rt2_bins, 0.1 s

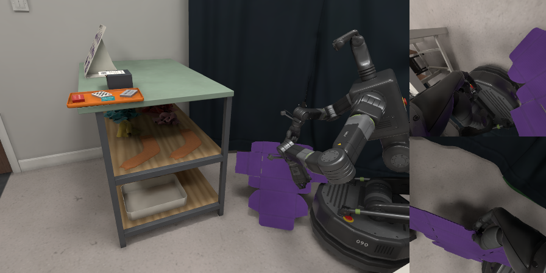R 506 -75 419, 8 62 -78, 15 -78 -60, 0, tips 16 40 124, 25 51 125, 7 52 125, -10 43 56, -22 42 51. L 321 233 427, -32 -80 -51, 39 -60 70, 39, tips 15 -9 116, 15 -84 117, 6 -43 74, -10 -40 66, -21 -39 60. Base. Camera 198 1359 1148, 49 -75 -44, -83 -55 2

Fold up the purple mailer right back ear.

0 131 132 137 122 122 136 255 128 128 128 128 128 128 128 128 128 128 128 128 128 128 128 128 128 128 128 128 128 150 128 128 128 128 128 128 128 128 128 128 128 128 128 128 128 128 128 128
